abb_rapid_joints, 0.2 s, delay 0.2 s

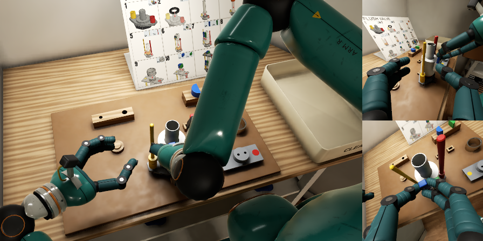R joints 113 29 -100 124 -111 98 84, 397 -71 179, 58 -36 -73, -73 -64 -26, 4, tips 0 -11 145, 12 15 147, -12 5 143. L joints 34 5 10 97 -99 94 -149, 459 24 194, 5 -98 -20, -100 -5 -1, 51, tips 0 35 146, 12 -33 147, -12 -33 147. Torso joints 479. Base. Camera 145 207 770, 39 -47 -79, -72 -69 6
T_ROB_R: MoveAbsJ [113.2,29.0,-100.2,123.8,-111.2,98.0,83.8], vmax, fine, tool0;
T_ROB_R: g_MoveTo 3.5;
T_ROB_R: Set_thumb [0.0,-10.8,145.0];
T_ROB_R: Set_index [11.5,14.8,146.9];
T_ROB_R: Set_middle [-11.5,4.9,143.3];
T_ROB_L: MoveAbsJ [33.8,4.5,9.8,97.5,-99.5,93.6,-149.3], vmax, fine, tool0;
T_ROB_L: g_MoveTo 50.6;
T_ROB_L: Set_thumb [0.0,34.7,145.7];
T_ROB_L: Set_index [11.5,-32.9,147.0];
T_ROB_L: Set_middle [-11.5,-33.2,146.9];
Set_torso [478.7];
Set_base [0.0,0.0,0.0];

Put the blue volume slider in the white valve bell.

T_ROB_R: g_MoveTo 8.4;
T_ROB_R: Set_thumb [0.0,-14.0,145.3];
T_ROB_R: Set_index [11.5,17.9,147.2];
T_ROB_R: Set_middle [-11.5,8.0,143.7];
T_ROB_L: g_MoveTo 50.5;
T_ROB_L: Set_thumb [0.0,35.1,145.6];
T_ROB_L: Set_index [11.5,-32.8,146.9];
T_ROB_L: Set_middle [-11.5,-32.9,146.8];
